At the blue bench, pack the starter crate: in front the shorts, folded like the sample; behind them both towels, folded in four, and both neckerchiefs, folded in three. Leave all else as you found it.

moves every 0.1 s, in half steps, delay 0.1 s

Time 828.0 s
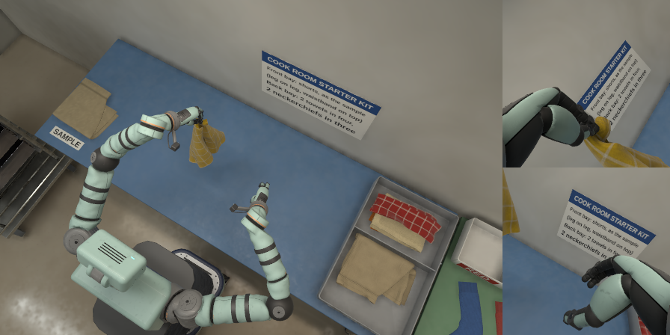C570 R496827344478593529555487582049t513509605i518570605m503570605e514817245 L448780396526594523429534438000t511463603i517466602m503459606e363793365

hold
hold
hold
hold
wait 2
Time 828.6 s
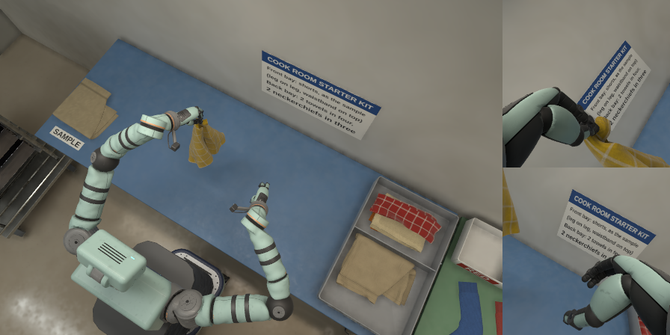C570 R496827344478593529555487582049t513509605i518570605m503570605e514817245 L448780396526594523429534438000t511463603i517466602m503459606e363793365

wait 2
R494498501504500503500 L496496497494500497500
R490502500509502507500 L496496499491498493500
R488506502512504512500 L496496501486498488500
R485508504516504515500 L494498499482498485500
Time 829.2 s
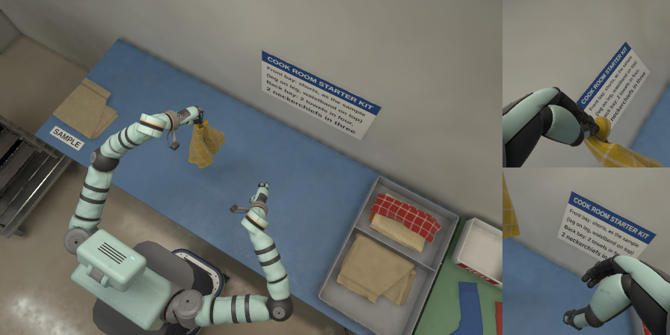C570 R495828344476591533556486582049t513509605i518570605m503570605e514818244 L448780395528594519430534437000t511463603i517466602m503459606e362793365

R483510503518504517500 L494498499480498483500
R481510503518506517500 L496496499481498481500
R481510503518506517500 L496498501480498483500
R483508503518504517500 L494498501478498482500
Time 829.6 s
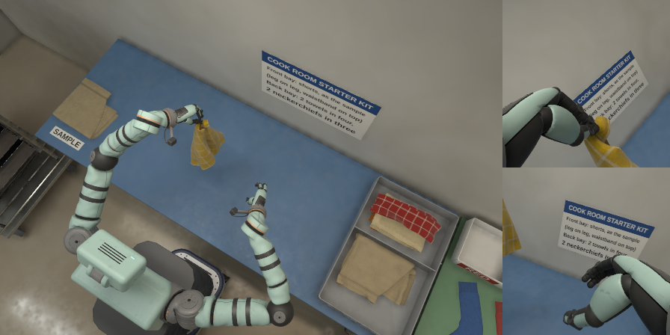C570 R492830345467583545561483577049t513509605i518570605m503570605e515822240 L449780395540591507436533431000t510463602i517466602m503458606e360796367

R483508503518504517500 L494498499478498482500
R483510503518506517500 L496498499480498483500
R483512505518506515500 L496498499480498483500
R483510505518504515500 L496500499480498483500
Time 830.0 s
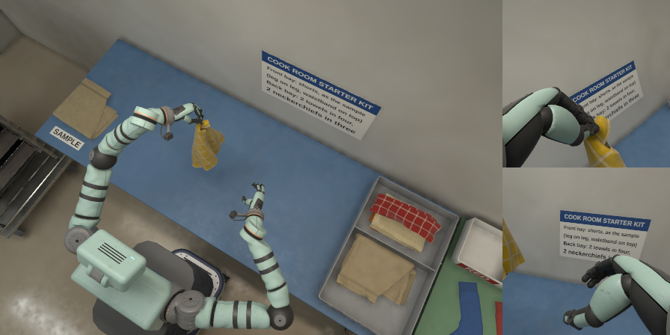C570 R489833347458571556566481573049t513509605i518570605m503570605e515826237 L449780395552585493441530425000t510462602i517466602m503458607e358799369

R481510503518504517500 L496498499480498483500
R483510503518506517500 L496498499478500482500
R483512505518506517500 L496498499478500482500
R483512505518504517500 L496500499480498483500
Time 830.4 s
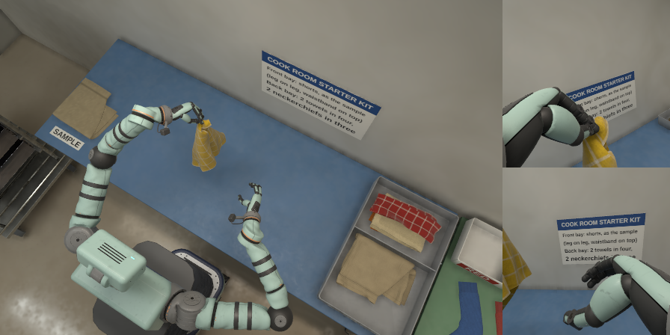C570 R485835348453557567571481567049t513509605i518570605m503570605e515834236 L449780395562576481445525420000t510462602i517466602m503458607e356803371

R481512505518504515500 L496500499480498483500
R481510505518506515500 L496498499480498483500
R483510505518506517500 L496498499480498483500
R483512503518504517500 L496500499478498482500
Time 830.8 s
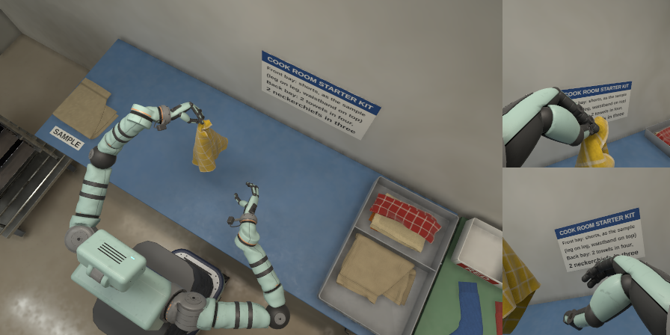C570 R482838350449542575576481562049t513509605i518570605m503570605e513847237 L449780395572563471450519416000t510462602i517466602m503458607e353808373

R481512503518504517500 L496500499478498482500
R481512505520506517500 L496500497480498483500
R481512505520506515500 L496500497480498483500
R483510505518506515500 L496500497480498483500i497517489
